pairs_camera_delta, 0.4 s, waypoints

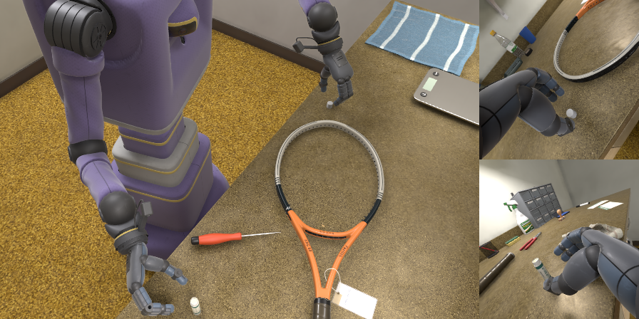R -124 251 734, 84 53 10, -35 69 -63, 44, tips 16 10 106, 26 70 106, 7 70 106. L 251 -179 1070, 0 62 78, -59 -63 50, 44, tips 17 -10 106, 26 -70 107, 7 -70 107. Camera 777, 0 -62 -78

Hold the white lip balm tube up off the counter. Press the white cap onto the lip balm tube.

R: position x=+17 y=+14 z=+2 grip=-7 thumb thumb_x=+0 thumb_y=+6 thumb_z=+0 index index_x=+0 index_y=-5 index_z=+0 middle middle_x=+0 middle_y=-5 middle_z=+0 | L: position x=+2 y=+11 z=+14 rotation rx=-0.1 ry=-0.6 rz=-0.6 grip=-6 thumb thumb_x=+0 thumb_y=-5 thumb_z=+0 index index_x=+0 index_y=+5 index_z=+0 middle middle_x=+0 middle_y=+5 middle_z=+0
